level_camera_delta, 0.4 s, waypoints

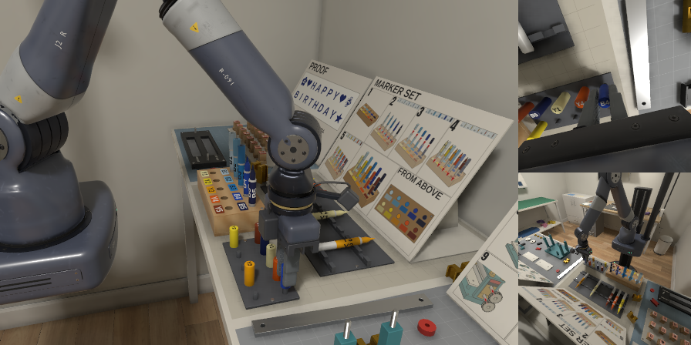R 51 397 501, -1 100 0, 29 0 -96, 16. Base. Camera 441, 1 41 91, 100 -2 0

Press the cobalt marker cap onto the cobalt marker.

R492430536500500500484 B500500500
